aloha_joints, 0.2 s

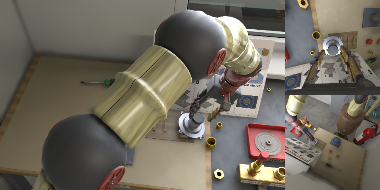R joints 40 37 28 71 16 55 -45, 557 -353 98, 2 28 -96, 10 95 28, 58. Torso joints 253. Camera -37 -179 950, 61 4 -79, 7 -100 1
[0.692, 0.649, 0.486, 1.240, 0.285, 0.954, -0.780, 0.44, 0.253]

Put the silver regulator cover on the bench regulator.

[0.686, 0.660, 0.496, 1.241, 0.291, 0.932, -0.783, 0.44, 0.253]
